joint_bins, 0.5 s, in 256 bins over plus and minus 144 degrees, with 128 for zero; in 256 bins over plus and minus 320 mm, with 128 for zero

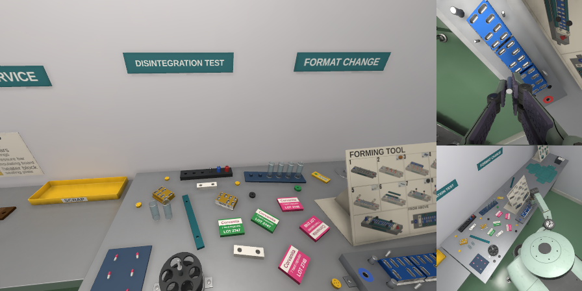R joints 93 106 -86 73 -83 99 -85, 555 -518 124, -5 -11 -99, 91 -42 0, 9. Torso joints 605. Base. Camera 245 15 541, 86 14 -49, 16 -99 0

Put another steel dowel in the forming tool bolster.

128 128 128 128 128 128 128 0 128 131 118 128
